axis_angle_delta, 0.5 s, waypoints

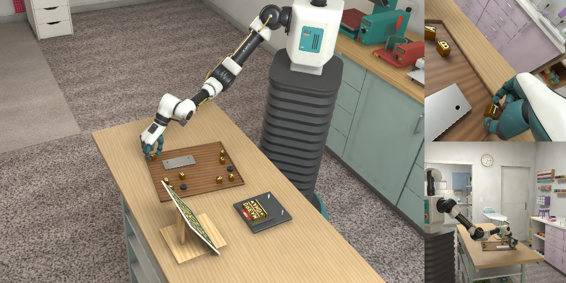R 547 -524 29, 0 0 -100, 88 -48 0, 17, tips 15 24 124, 15 69 125, 6 43 75, -10 40 66, -21 39 59. Base. Camera 1850 62 1204, -77 -20 -61, -28 96 4

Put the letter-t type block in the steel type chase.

position: 0.0 0.0 0.0; gripper: 0.0; thumb: 0.0 1.0 -0.1; index: 0.0 -0.9 0.0; middle: 0.0 0.0 -0.1; ring: 0.0 0.0 -0.1; little: 0.0 0.0 0.0
